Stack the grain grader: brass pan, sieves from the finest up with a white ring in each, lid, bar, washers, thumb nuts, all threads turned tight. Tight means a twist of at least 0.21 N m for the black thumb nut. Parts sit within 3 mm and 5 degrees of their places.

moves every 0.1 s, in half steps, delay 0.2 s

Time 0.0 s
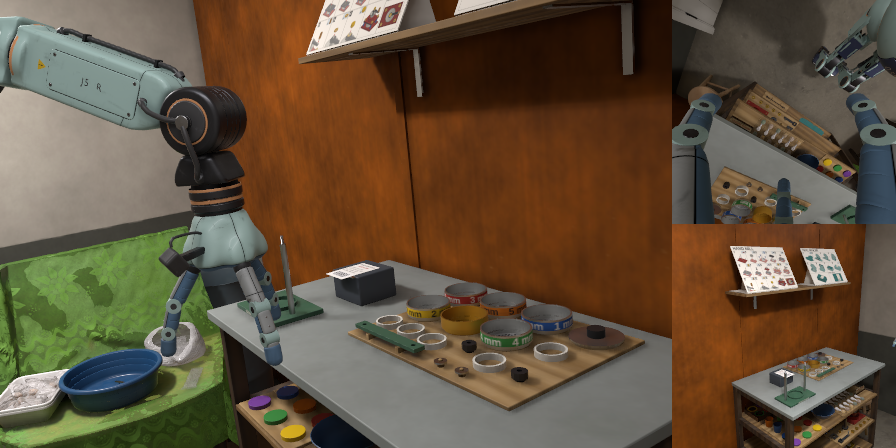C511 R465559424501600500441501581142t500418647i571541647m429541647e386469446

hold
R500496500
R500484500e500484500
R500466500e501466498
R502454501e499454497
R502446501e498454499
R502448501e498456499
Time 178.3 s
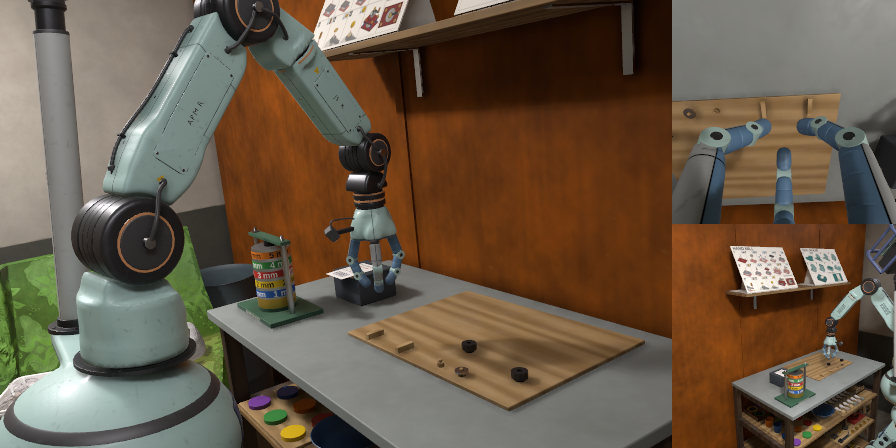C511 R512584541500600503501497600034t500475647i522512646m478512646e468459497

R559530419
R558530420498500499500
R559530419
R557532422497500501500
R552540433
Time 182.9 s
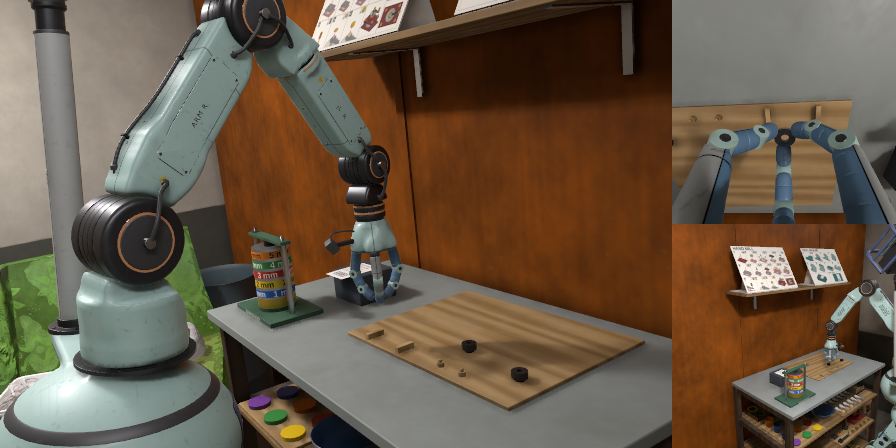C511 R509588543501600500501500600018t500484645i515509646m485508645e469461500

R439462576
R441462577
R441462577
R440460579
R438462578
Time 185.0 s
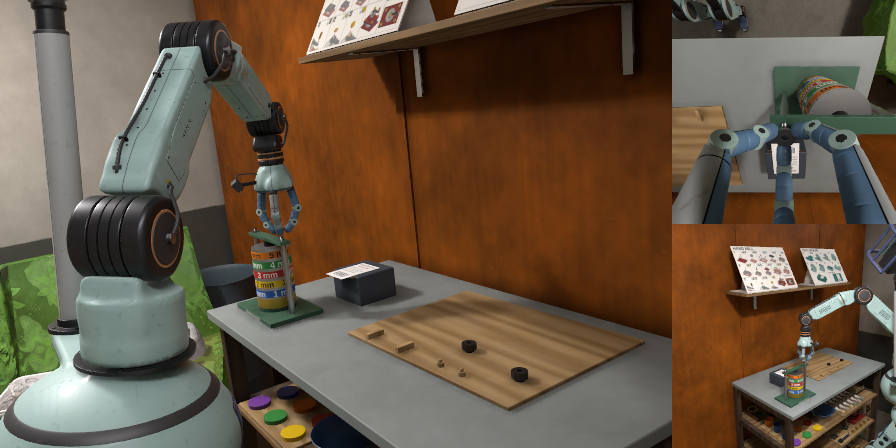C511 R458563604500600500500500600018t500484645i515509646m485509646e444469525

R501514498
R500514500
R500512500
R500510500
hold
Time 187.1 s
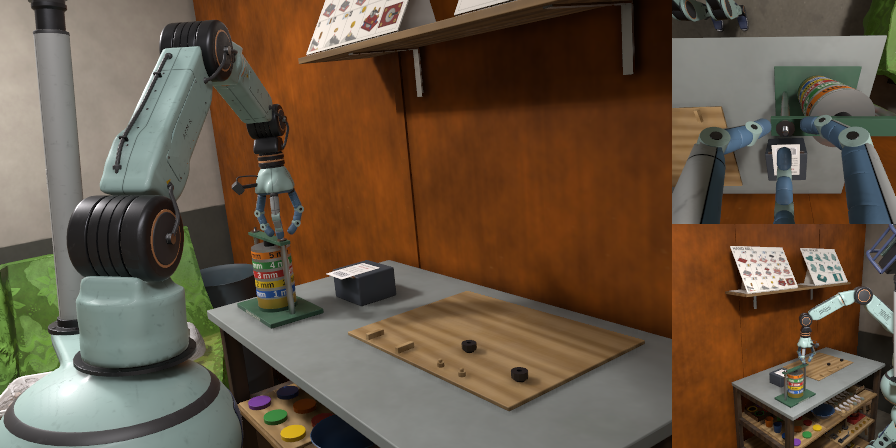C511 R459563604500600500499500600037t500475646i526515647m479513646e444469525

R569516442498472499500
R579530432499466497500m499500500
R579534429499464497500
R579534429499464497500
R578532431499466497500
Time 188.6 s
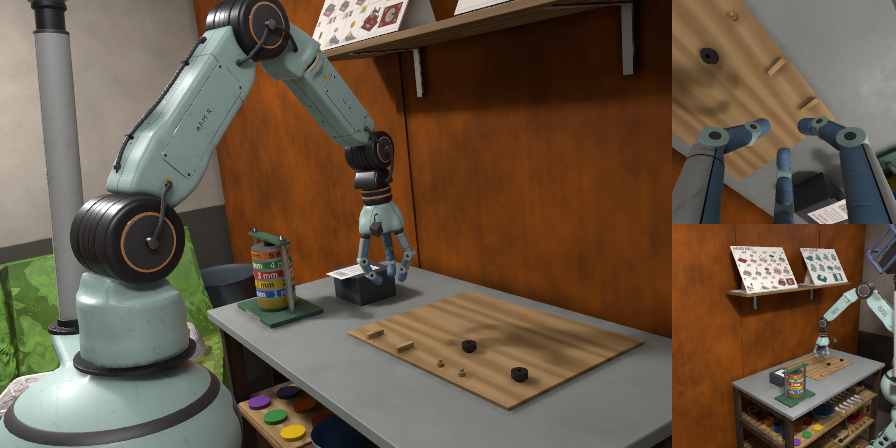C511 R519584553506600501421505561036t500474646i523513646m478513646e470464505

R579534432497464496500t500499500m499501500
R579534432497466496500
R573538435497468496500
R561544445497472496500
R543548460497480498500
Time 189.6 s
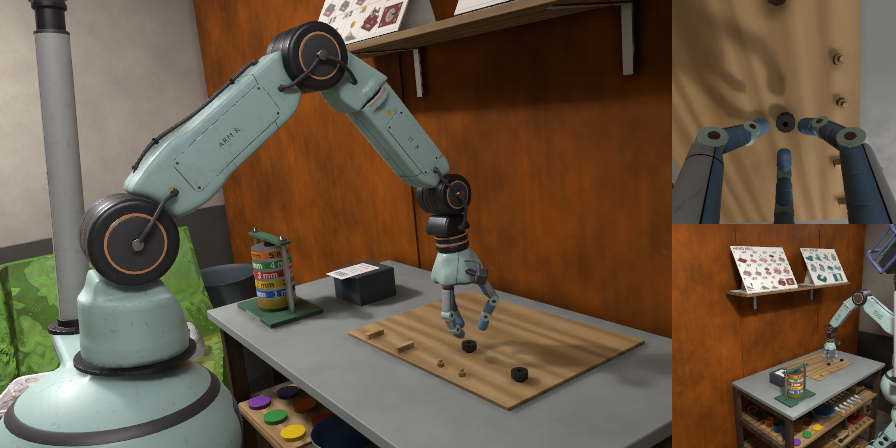C511 R549604527510600500402509520038t500473646i523513646m477514647e491479498

hold
R500510500
R500528500
R500538500
R500536500
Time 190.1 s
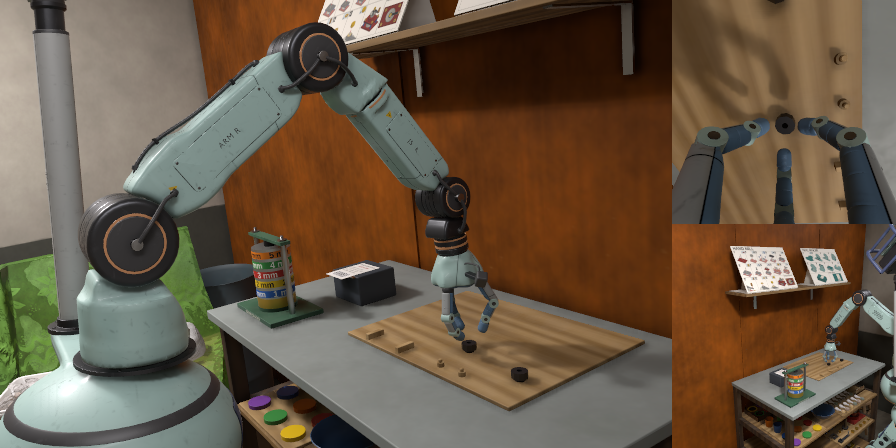C511 R549605527510599501403510520038t500473646i523513646m477514647e491479498

R500526500
R500512500
hold
hold
Rt500512500i490495500m510494500
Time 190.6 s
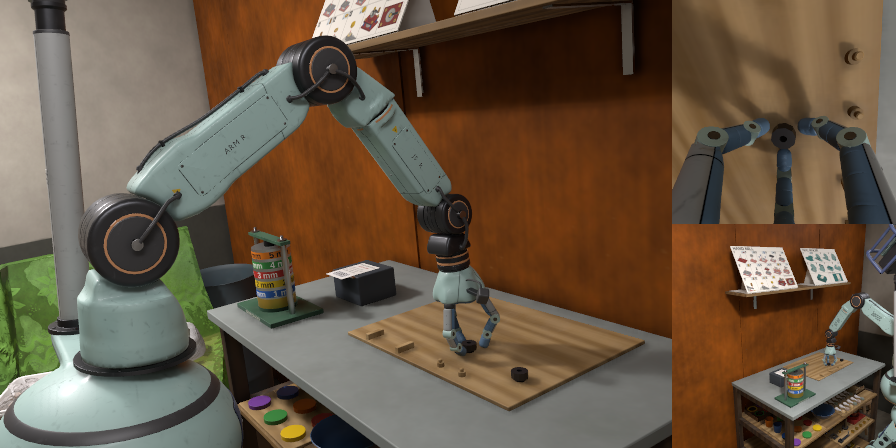C511 R549613527510599501403510520038t500473646i523513646m477514647e494484499

hold
Rt500502499i498499499m502499499
Rt500503498i494496497m506496497
Rt500508496i489493494m511493494
Rt500511495i486492493m514492493
Rt500510496
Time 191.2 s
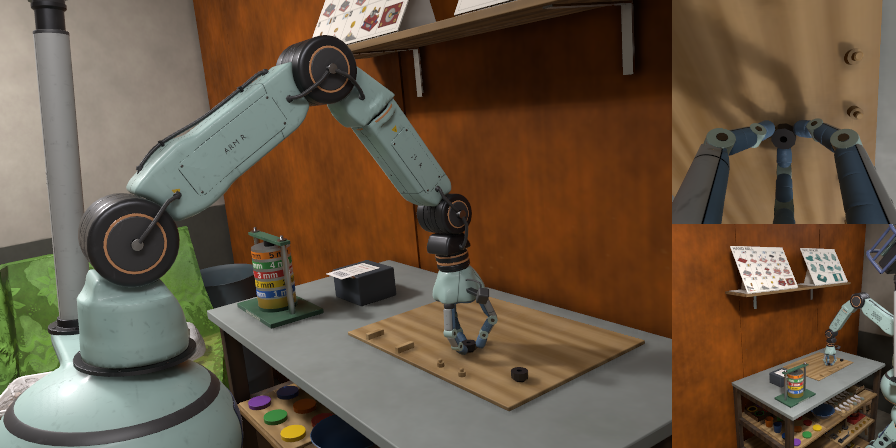C511 R549613527510599501403510520026t500480647i518511647m482511647e494484499

Ri488493494
hold
hold
R499482502
R494464506500498500500
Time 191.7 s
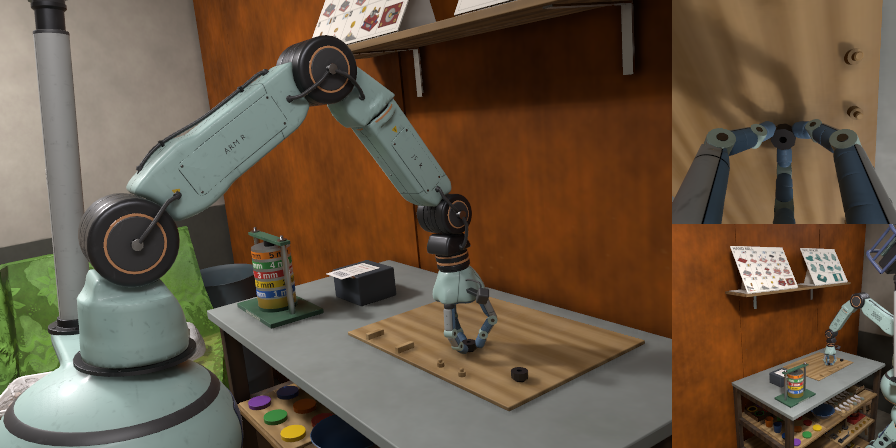C511 R549613527510599501403510520022t500481646i516509646m484510646e494484499

R477460524500490500500
R458466543499482502500
R442466559499478502500
R434462568499474502500
R432462572499472502500
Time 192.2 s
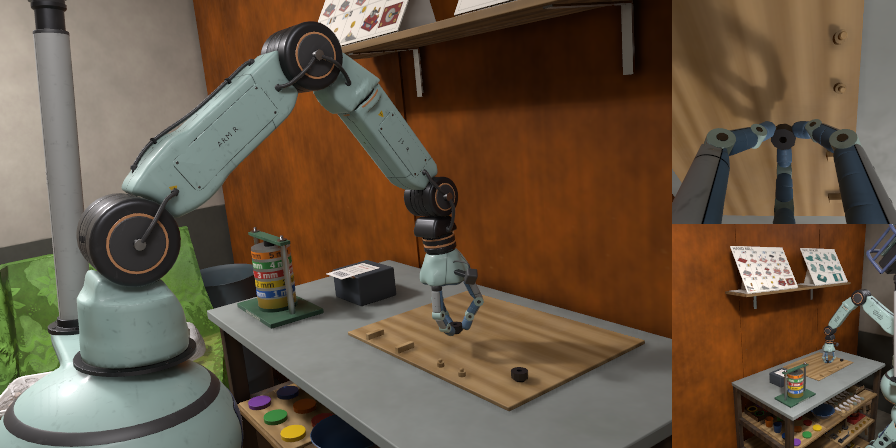C511 R543604534510600501401510511022t500481646i516509646m484510646e489479500

R432462572499472502500
R430462571499474502500
R430462571501474503500
R430462571501472503500
R432462572501472503500
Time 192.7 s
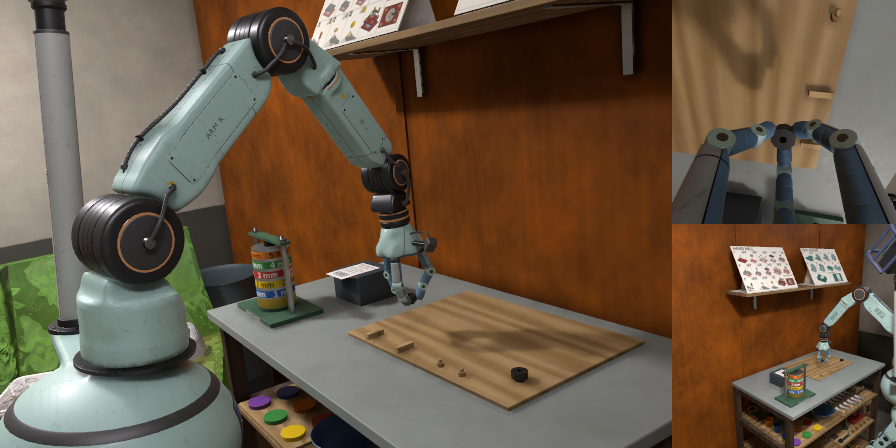C511 R523594553509600503401509486022t500481646i516509646m484510646e476471507

R432462572499472502500
R432462572499474502500
R431462574501474503500
R429462573501472503500
R429462573502472501500
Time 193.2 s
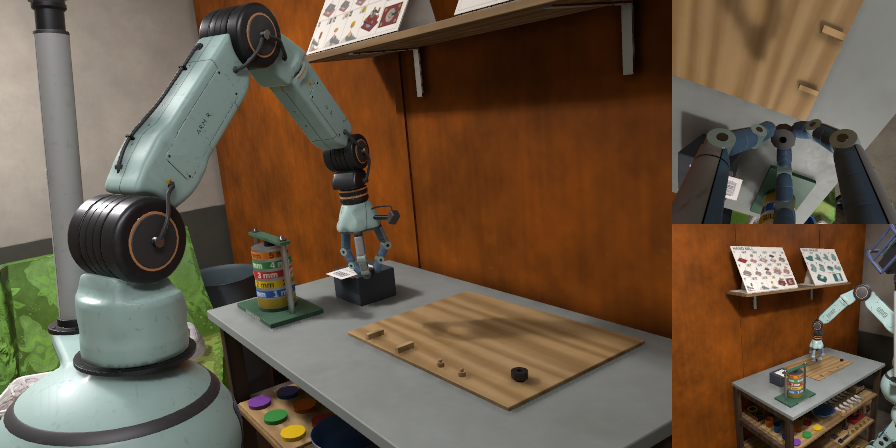C511 R504583573507600504408508461022t500481646i516509646m484510646e465467512

R432462572502472501500m511492494
R433462570502472501500
R432462572502474501500
R430462571502474501500
R429462573502472501500
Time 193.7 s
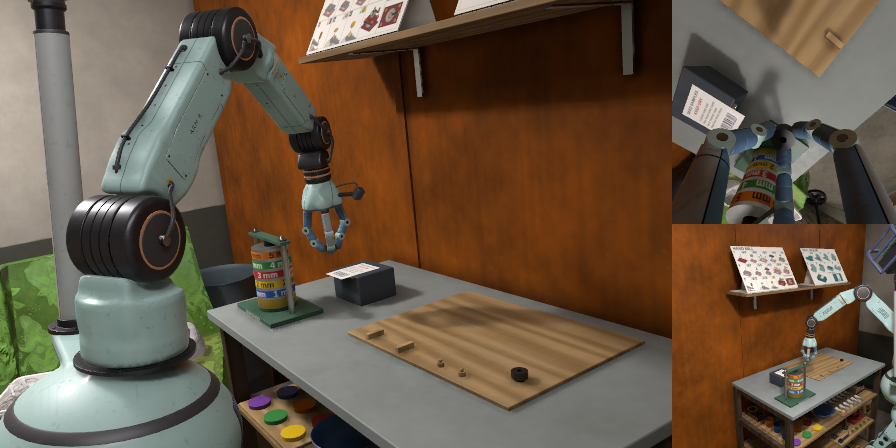C511 R485573592505600506422508438022t500481646i516509646m484509646e455466518

R432462572502472501500
R432464572500472500500
R431464574502474501500
R431464574502474501500
R430462571502472501500
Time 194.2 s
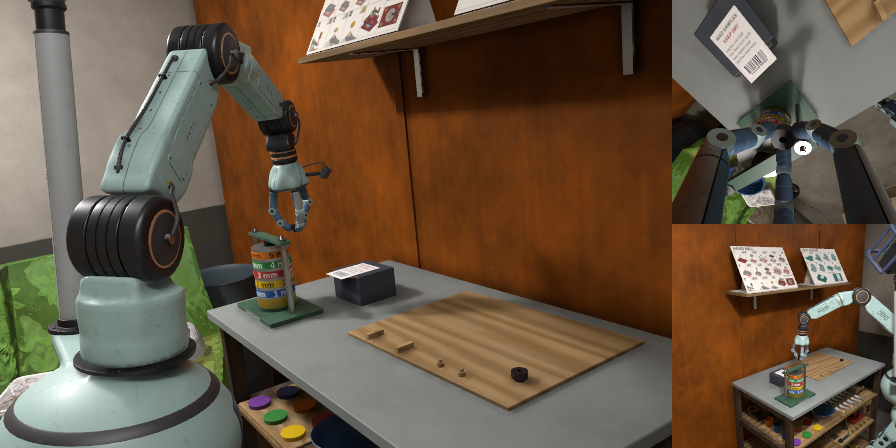C511 R465562611503600508440508420022t500481646i516509646m484509646e447470526

R429464573503472499500
R427474576503472499500
R428486574502474501500
R439506564502478501500
R456524546503484499500
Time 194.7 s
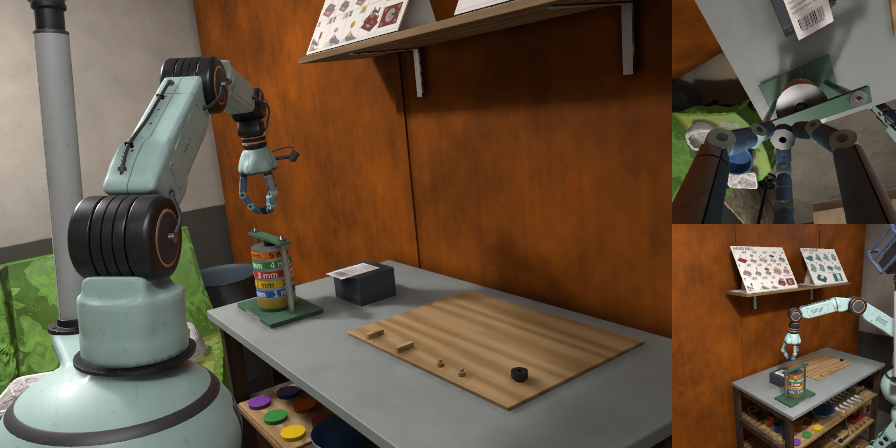C511 R446553631501600509463509408022t500481646i516509646m484509646e438482538

R475534527503490499500
R492534509
R499522502
hold
Ri489492494m512493494
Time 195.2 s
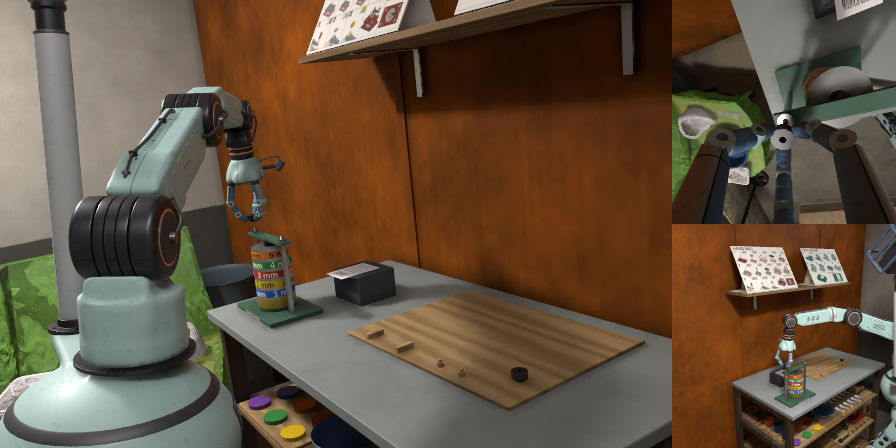C511 R437560639501599510472510404022t500481646i516509646m484509646e432497546

hold
R503502499
R503506499
R501512498
R500514500
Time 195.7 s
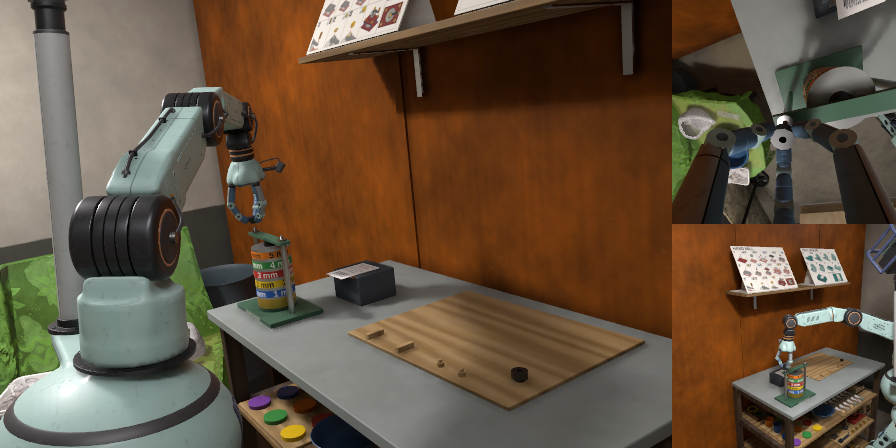C511 R438561639500599511472510404022t500481646i516509646m484509646e433497546

R500514500
R500514500
R500512500
hold
R500502500
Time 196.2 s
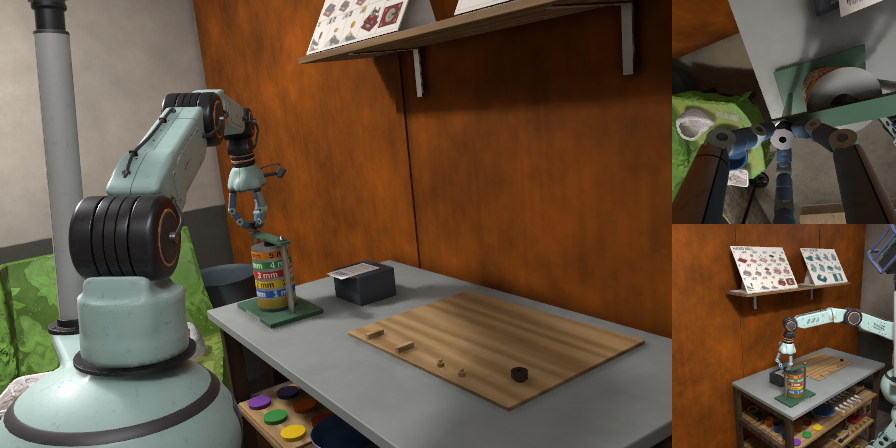C511 R438564639500599511472510404022t500481646i516509646m484509646e433497546

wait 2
R500502500501524503500t500511495m510492494
R500500500500552504500
R500500500500578509500
R500502500501598510500
R500502500501604510500
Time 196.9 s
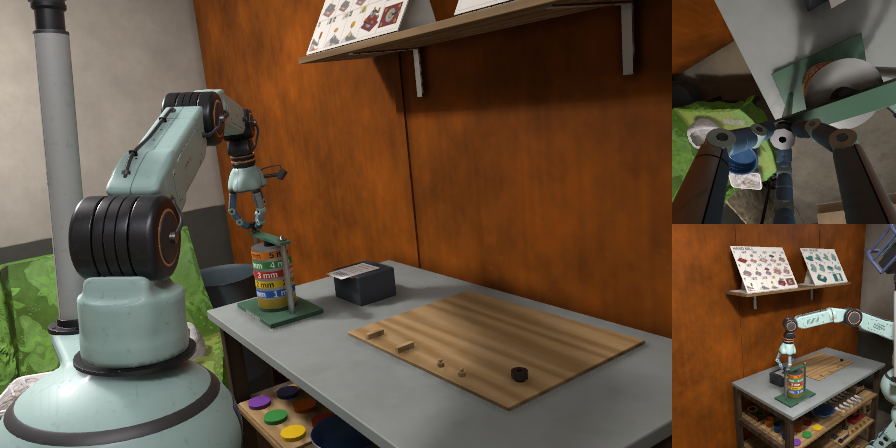C511 R438564639500599511461510409022t500481646i516508646m484509646e433497546

R499500502499606511500
R499500502500606512500
R499502502501608510500
R500500500501608510500
R499500502500608512500
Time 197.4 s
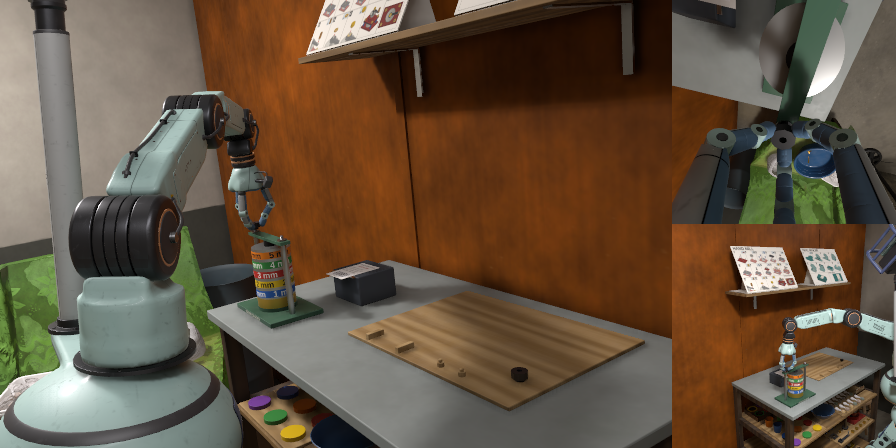C511 R438564640500599511401502486022t500481646i516509645m484510646e433497546

R499502502500606512500
R499502502502608513500
R499500502503606511500
R499500502501606510500t500509496i488494494m510490494
R499502502500608512500
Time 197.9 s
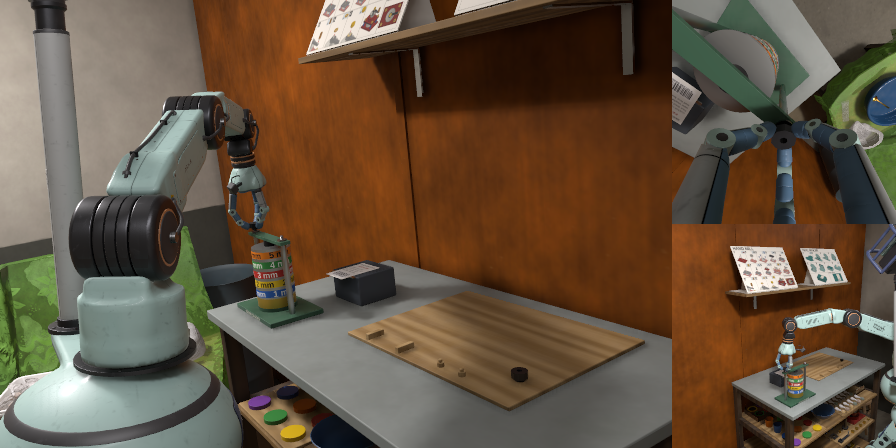C511 R438564640500599510435492576022t500481645i516509646m484510646e433498547

R499502502500608512500
R502500501501608510500
R502500501501608510500
R502500501503610511500
R502502501503608511500
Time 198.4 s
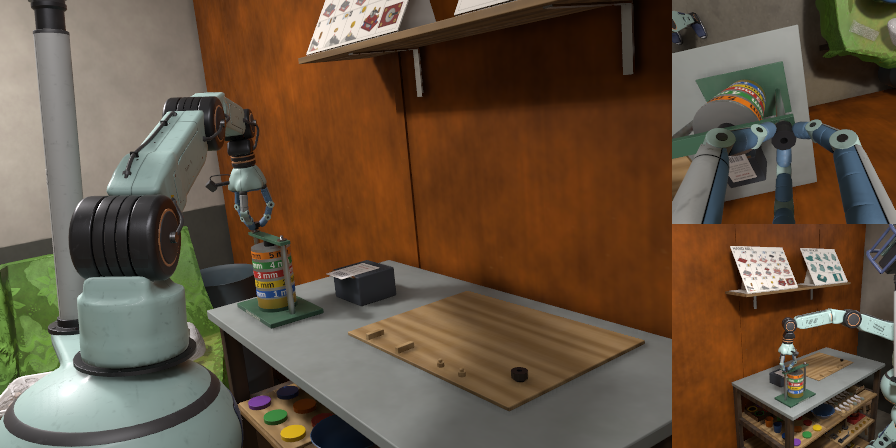C511 R438565640500599510519490598022t500482645i516510646m483510646e433499547

R502502501501606510500
R502502501500606512500
R500502500501608510500
R500502500501608510500
R500502500501606510500
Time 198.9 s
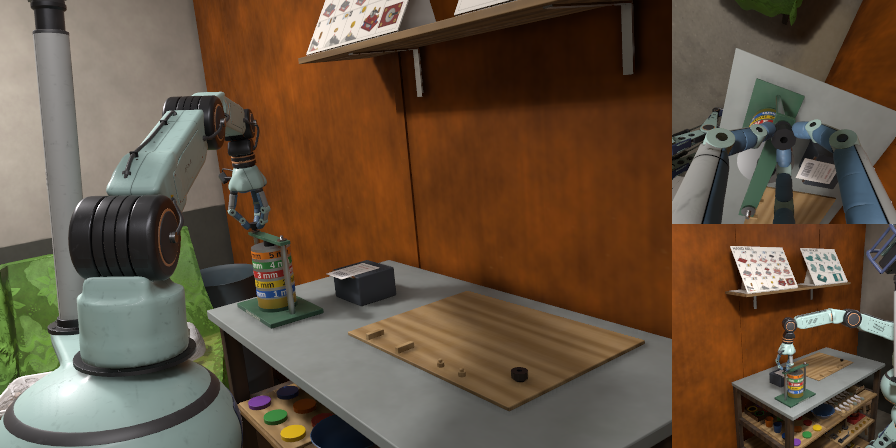C511 R438565640500599510596497526022t500481645i516510646m484509646e433498547

R500502500501606510500i488492494m510492495
R500502500501606510500
R500502500501608510500
R500502500501608510500
R500500500501600510500
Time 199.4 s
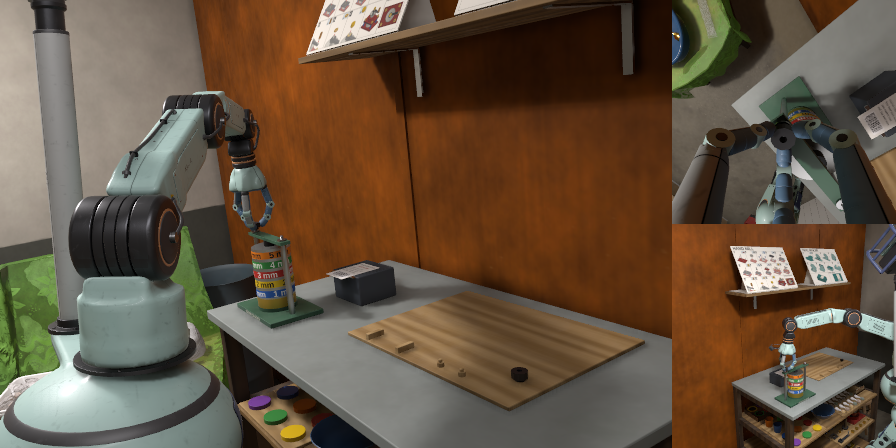C511 R438565640500599510574507433022t500481646i516509646m484509645e433498547

R500500500501564507500
hold
hold
hold
R499500502497500498500t500506498i494497497m505496498
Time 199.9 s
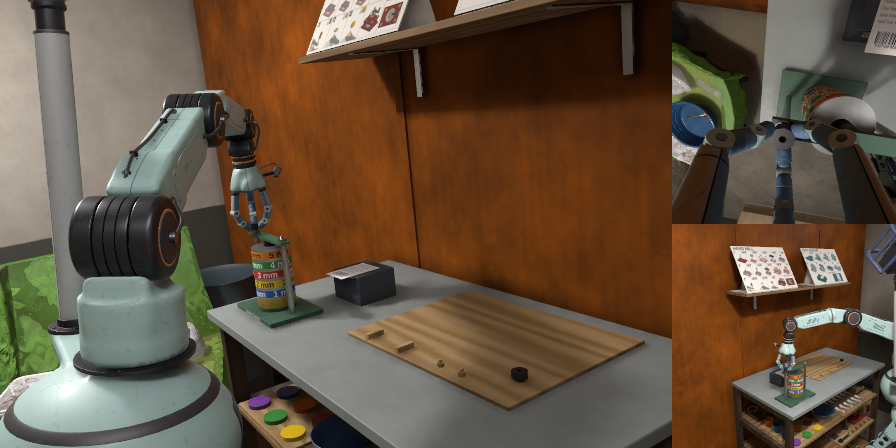C511 R438565639500599511515510402022t500480646i516509646m484509645e433497546

R499498502494496499500t500501500i499500500m501500500
R499498502496476500500t500498500i502501500m498501500
R498500503499450497500t500496500i503502500m497502500
R499500502498422495500
R497500501499402493500t500498500
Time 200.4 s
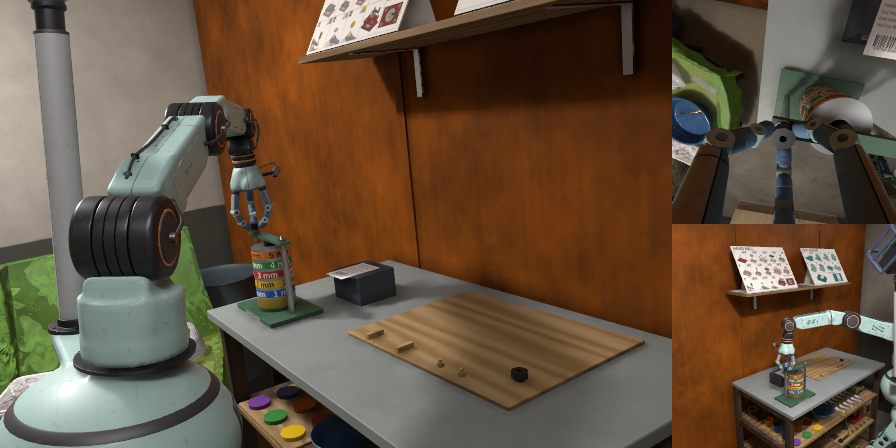C511 R438564639500600508518508402024t500480646i517510646m483510646e433502548

R499500502499394493500i502500500m498501500
R500500500499392493500t500499500i502501500m498501500
R500500500499392493500i502501500
R500500500499392493500m498501500
R500500500498392495500
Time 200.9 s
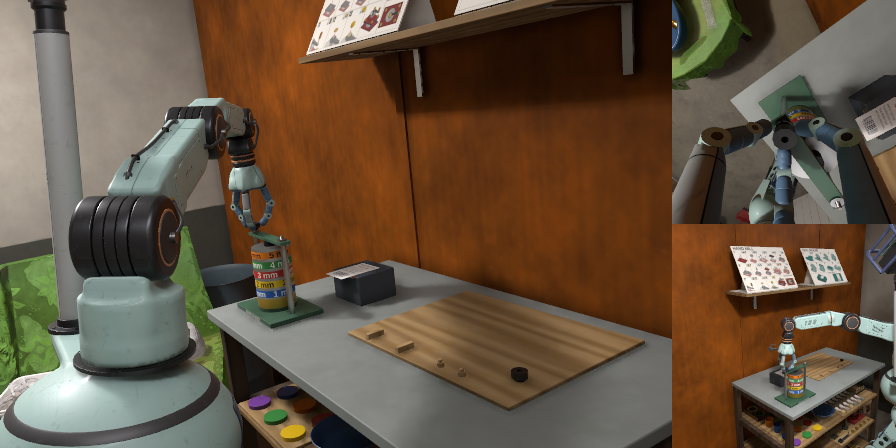C511 R437564640501600507589503454031t500476646i520511646m480512646e432503549

R500500500498390495500t500499500
R500500500499392493500
R501500498499392493500
R501500498499392493500
R500500500499392493500
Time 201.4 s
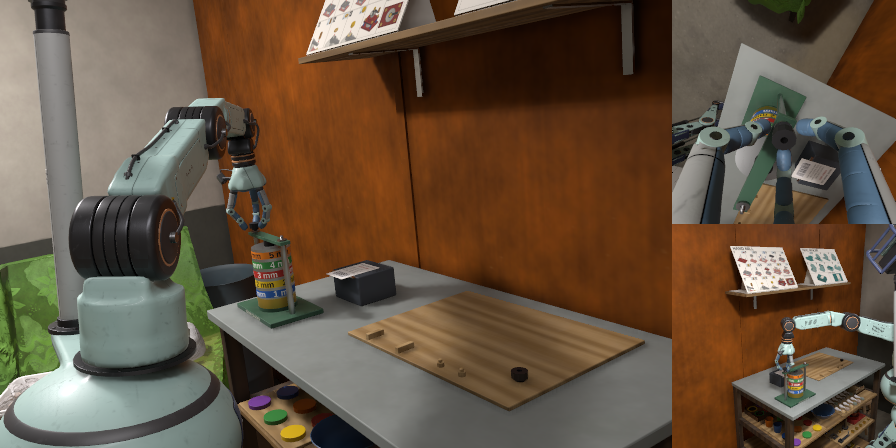C511 R437564640500600507590497542034t500475646i521512646m478513646e432503549

R499500502499392493500
R500500500499390493500
R500500500499392493500
R500498500498394495500
R500500500498392495500
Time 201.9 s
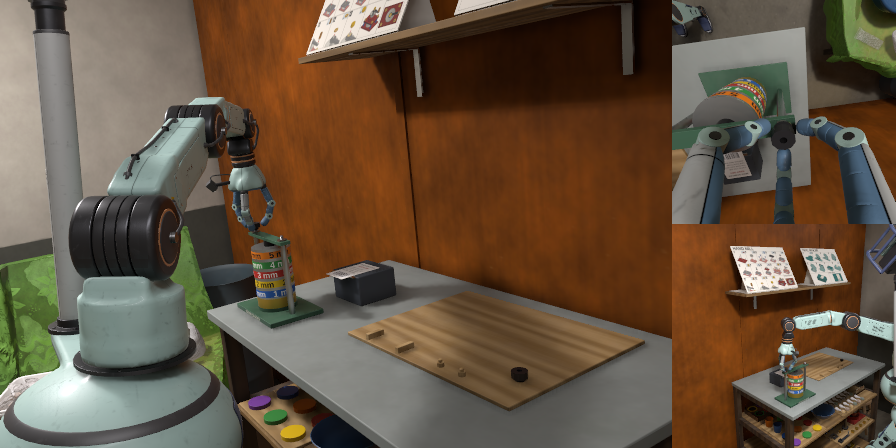C511 R438565640501600508501492600034t500474646i521512646m478513646e432502548

R500500500499392493500
R500500500500392491500
R500500500499392493500
R500500500499392493500
R500500500499392493500
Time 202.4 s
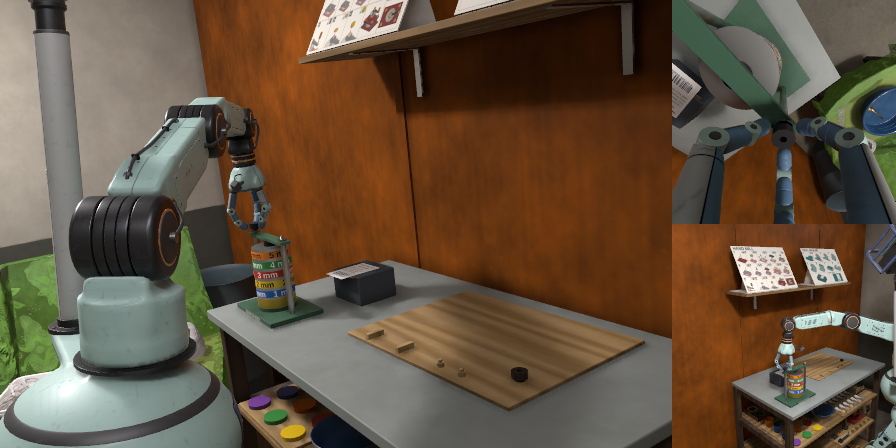C511 R438564640500600508416496554034t500474646i521512646m478513646e432502548

R500500500499392493500
R500500500499392493500
R500500500499392493500
R500500500499390493500m499500500
R500500500499394493500t500503499i496498499m504498499
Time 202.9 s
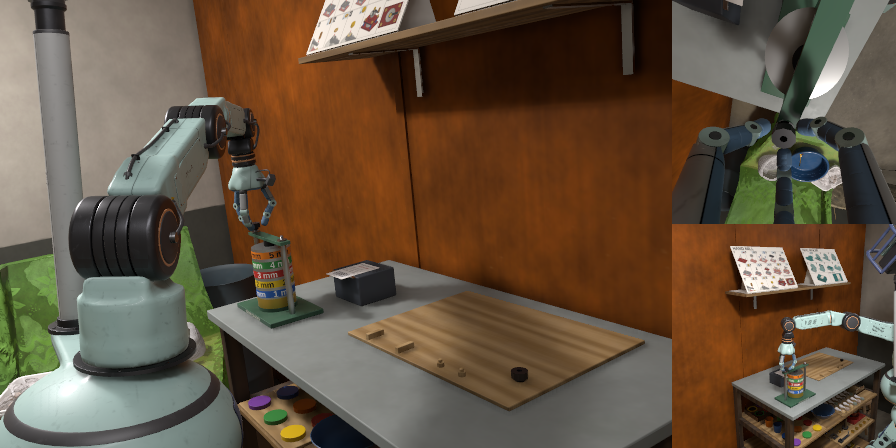C511 R438564640500600507409503458034t500474646i521512646m478513646e432503548

R500500500499400493500t500504500i497498500m503498500
R500502500500436496500i498499500m502499500
R500504500500480500500t500503499i496498499m503498499
R500502500501520503500t500503501i497499501m502499501
R500500500501550503500t500504501i497498501m503498501
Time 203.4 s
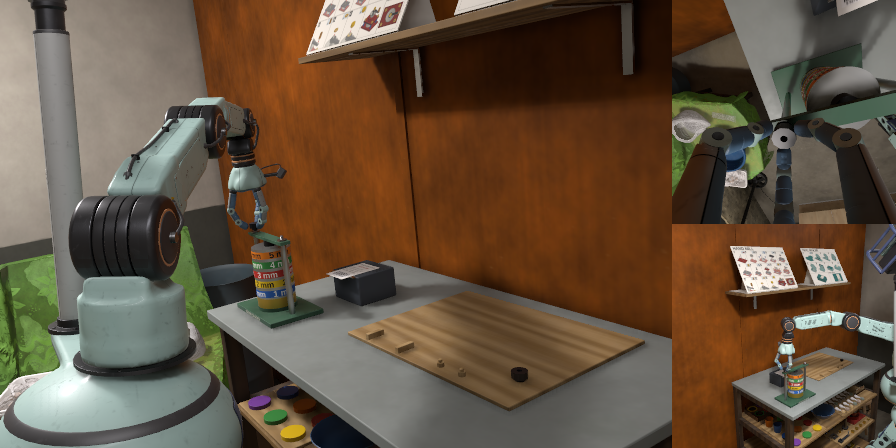C511 R438564640501600507474507404028t500478646i519511646m481511646e432502548

R500500500500578504500t500498501i502501501
R498502499501598507500m504498500
R499500502501606507500t500504498i494498497m503498498
R500498500501610507500t500510497i489494496m508495496
R500502500501608507500t500513495i485492493m512493493
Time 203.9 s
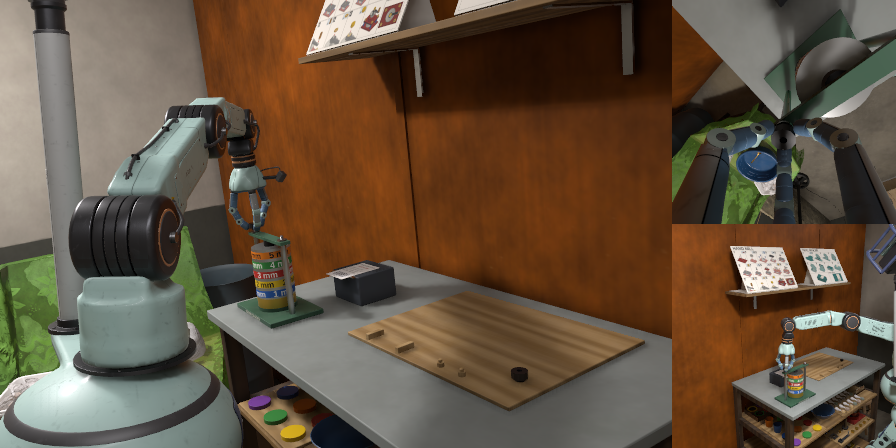C511 R437565640500600508429505430027t500478647i519510647m483510647e433502548

R500500500501608507500
R498500499501608507500i487493494m511493494
R498500499501608507500
R498500499501608507500
R498500499501608507500
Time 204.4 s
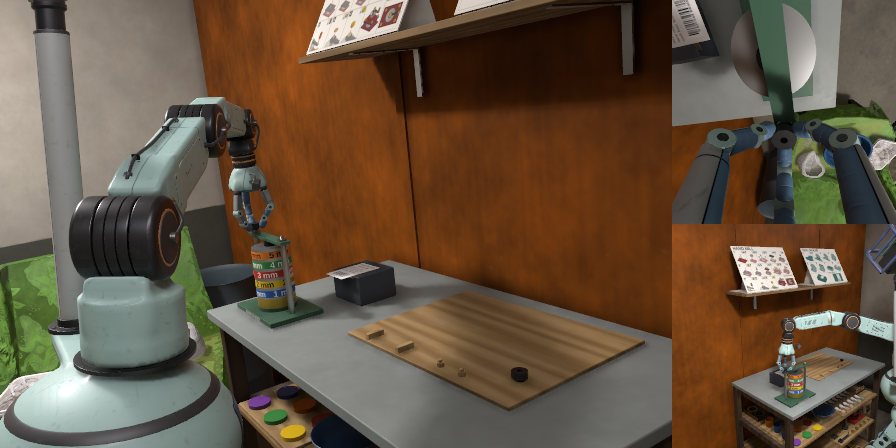C511 R438565640500600508403499523022t500481646i517509646m485510646e433502548

R498500499501608507500
R497500501500608509500
R497500501501608507500
R497500501502610508500
R497500501502610508500
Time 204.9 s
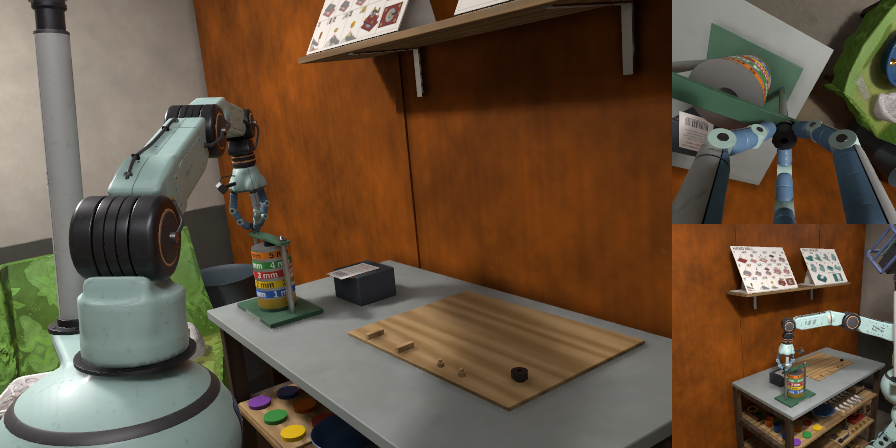C511 R438565640501600507468494595022t500481646i516510647m484510646e432503549

R499500502501606507500
R499500502501608507500
R499500502502610508500
R499500502502608508500
R499500502502608505500t500509497i487492493
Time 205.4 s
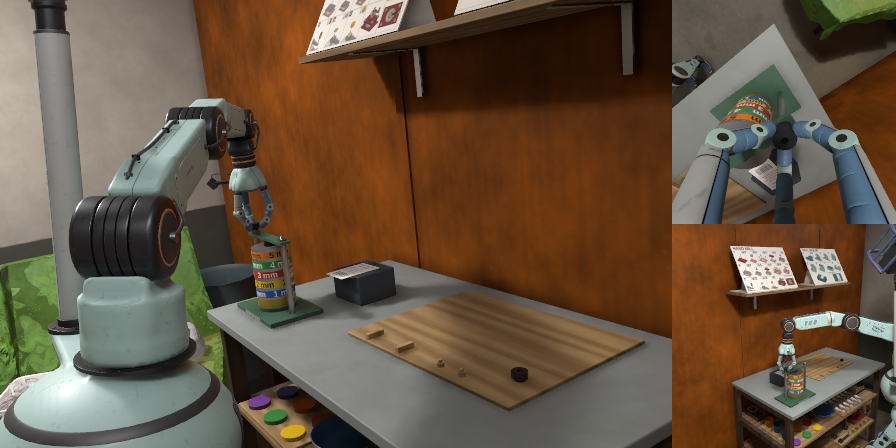C511 R438565640500600507564494577022t500481646i516510647m484510646e432503549

R499500502502608505500
R499500502501608507500
R499500502501608507500i486492492m510494495
R499500502501608507500
R500500500502610505500
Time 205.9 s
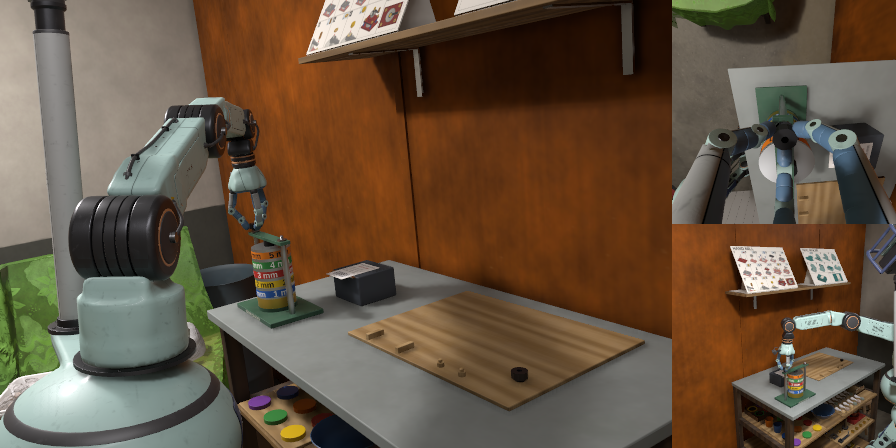C511 R438565640501600507600500496022t500481646i517510647m485510646e432503549

R500500500502608505500
R500500500501608507500
R500500500501602507500
R500500500501564503500
hold
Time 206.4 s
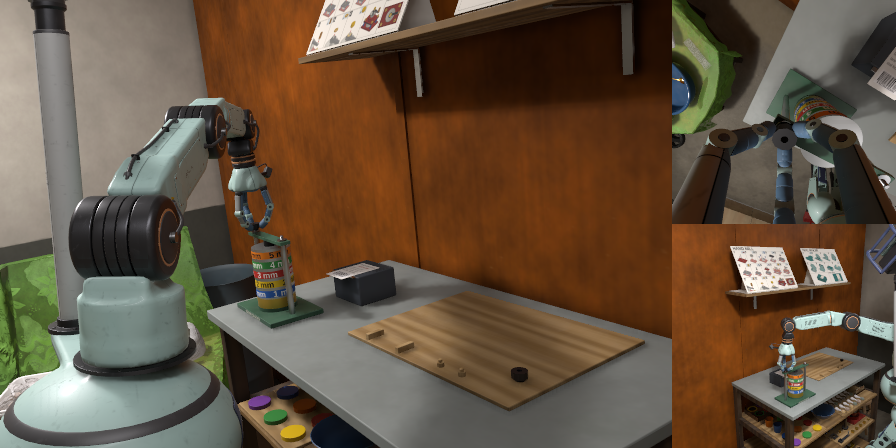C511 R437565640500600507541506409022t500481647i517510647m485510646e432503549

Rt500509496i488494494m509496497
Rt500508497i490495495m507497498
Rt500506497i492496496m505498498
R500498500t500502499i497498499m502499499
R500498500500496500500t500499500i501500500m499500500
R500498500500476500500t500497500i502501500m497501500
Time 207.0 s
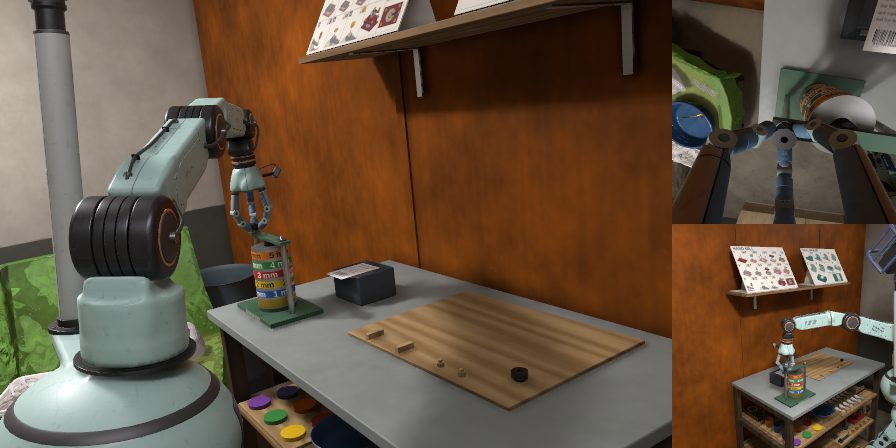C511 R437565640501600507514507401023t500480647i517510647m484510646e432503549

R500498500499450497500t500495500i504502500m496502500
R500500500498422495500t500495500i504502500m495503500
R500502500498404495500
R500500500499394493500
R500500500501390494500
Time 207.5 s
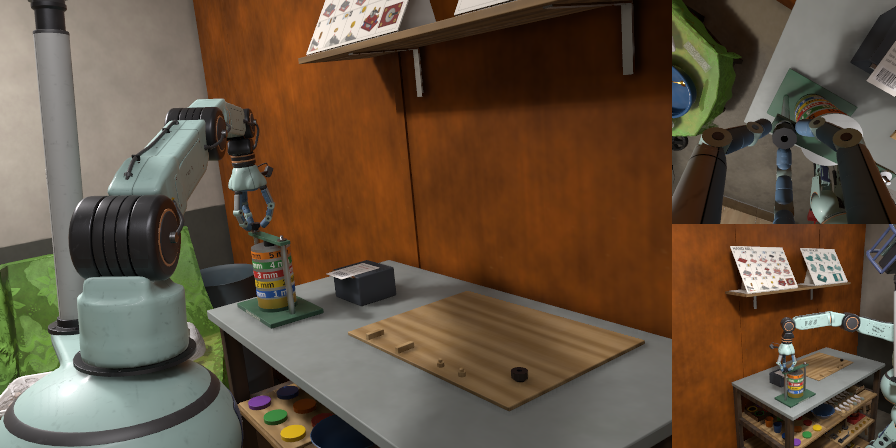C511 R437565640500600507555505417033t500475647i521512647m480512646e432504549

R500500500500390496500
R500500500498392495500
R500500500499394493500
R500500500499392493500
R500500500499392493500
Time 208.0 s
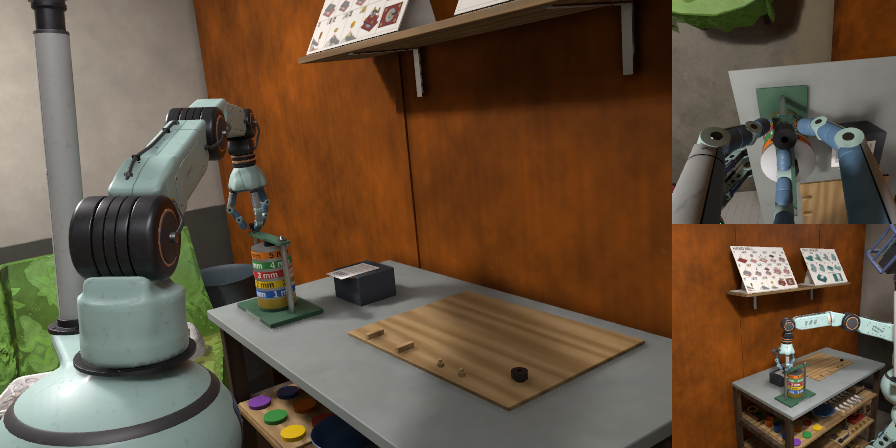C511 R437565640500600507600500503036t500474647i522513647m478513646e432504549

R500500500499392493500
R500500500498394495500
R500500500498392495500
R500502500499392493500
R500500500499392493500
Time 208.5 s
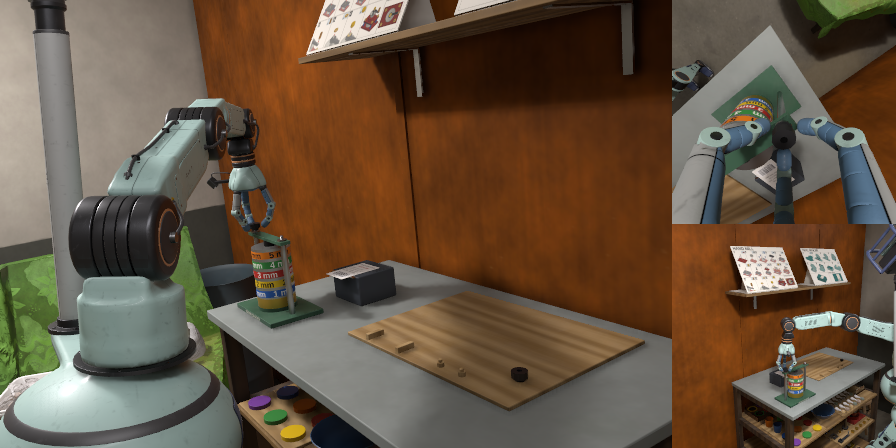C511 R437565640500600507550494586036t500474647i522513647m478513646e432503549

R500500500498392495500
R500500500498392495500
R500500500499392493500
R500498500499392493500
R500500500498392495500
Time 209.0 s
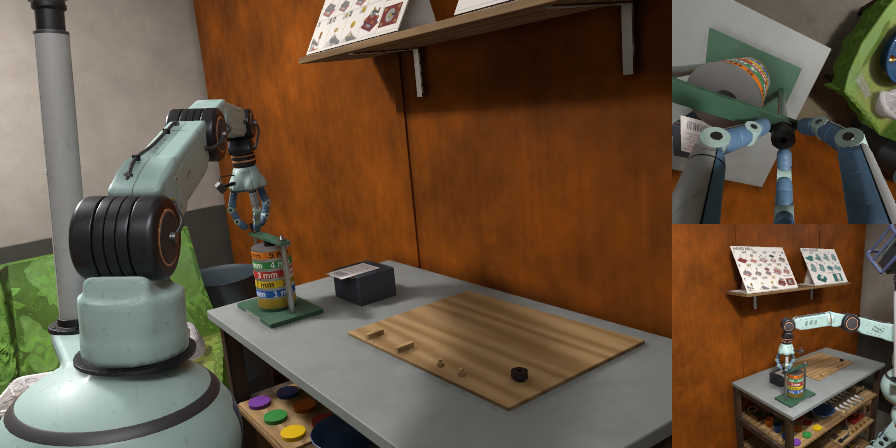C511 R438565640500600507453494588036t500474647i522513647m478513646e432504549

R500502500498392495500
R500500500501394494500
R500498500501392494500
R500498500499390493500
R500502500499392493500
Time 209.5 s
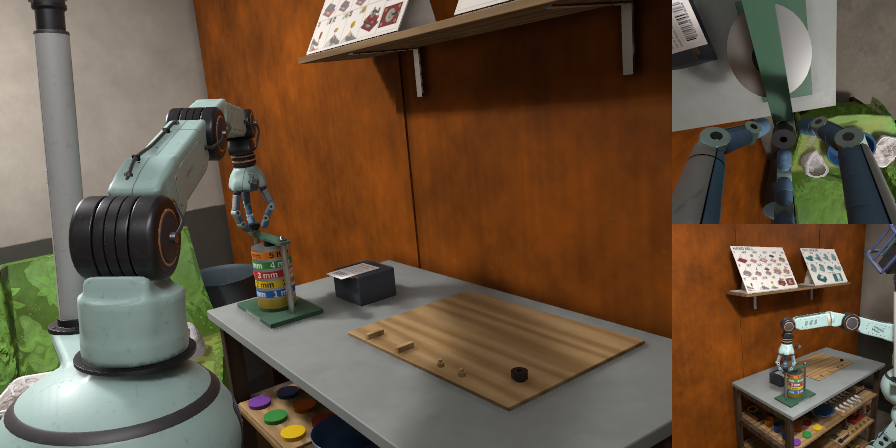C511 R438565640500600507400500507036t500474647i522513647m478513646e432504549

R500502500499394493500
R500500500499392493500t500502499i499499499
R500500500499390493500t500505498i494497498m504497499
R500500500498400495500t500506500i495497500m503498501
R500500500499436497500m509495500
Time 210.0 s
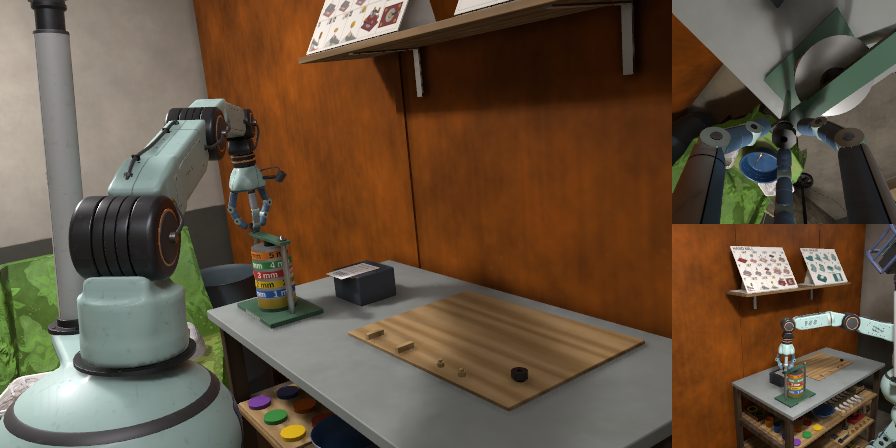C511 R438565640501600507434506425035t500474647i522513647m478513646e432504549

R500502500500480500500t500503501i497498501m503498501
R500502500502522501500t500505500i501500500m505497500
R500502500501552503500t500503499i497498498m503498498
R500502500500578504500t500506497i492495496m508495496
R500502500499598506500t500509495i487493494m511492493
